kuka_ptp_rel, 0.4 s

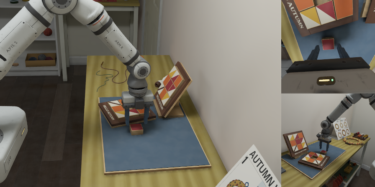R joints -22 41 100 0 39 -79, 572 208 63, 0 0 -100, 98 19 0, 60. Torso joints 504. Base. Camera 533 -905 780, 4 88 -47, 100 -2 4

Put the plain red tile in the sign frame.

PTP_REL {A1 0.00, A2 1.66, A3 0.03, A4 0.00, A5 -1.71, A6 0.00}
